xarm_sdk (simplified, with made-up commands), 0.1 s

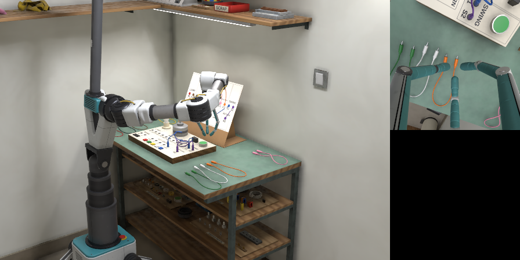R 500 -285 986, 1 0 -100, 100 -9 1, 23, tips 0 -18 199, 15 9 199, -16 9 199. Base. Camera -1128 -2283 1935, 57 74 -34, 79 -61 0
arm.set_servo_cartesian([499.7, -284.7, 985.9, 179.7, -0.2, 84.6])
arm.set_gripper_position(111)
arm.move_thumb(0.0, -17.5, 199.4)
arm.move_index(15.5, 9.3, 199.0)
arm.move_middle(-15.5, 8.7, 199.3)
base.move(0.0, 0.0, 0.0)

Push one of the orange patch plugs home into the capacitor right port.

arm.set_servo_cartesian([488.4, -310.3, 933.7, 179.9, -0.1, 98.0])
arm.set_gripper_position(110)
arm.move_thumb(0.0, -17.8, 199.5)
arm.move_index(15.2, 9.3, 198.9)
arm.move_middle(-15.4, 9.4, 199.3)
